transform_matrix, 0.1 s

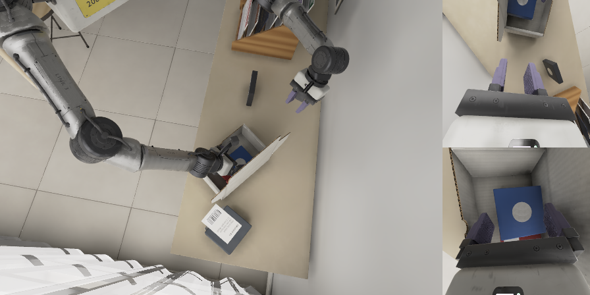R 572 21 856, 23 66 -71, 96 -2 29, 94. L 602 243 1051, -1 -43 -90, -100 2 0, 34. Camera 759 -246 1891, -23 24 -94, 67 74 3
right matrix: -0.177 0.957 0.232 0.572 0.747 -0.023 0.665 0.021 0.641 0.291 -0.710 0.856; gripper: 0.094
left matrix: -0.016 -1.000 -0.007 0.602 -0.905 0.018 -0.425 0.243 0.426 -0.001 -0.905 1.051; gripper: 0.034

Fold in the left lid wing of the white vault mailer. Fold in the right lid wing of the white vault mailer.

right matrix: -0.143 0.970 0.195 0.570 0.746 -0.023 0.665 0.021 0.650 0.240 -0.721 0.858
left matrix: -0.016 -1.000 -0.007 0.602 -0.905 0.018 -0.426 0.243 0.426 0.000 -0.905 1.051
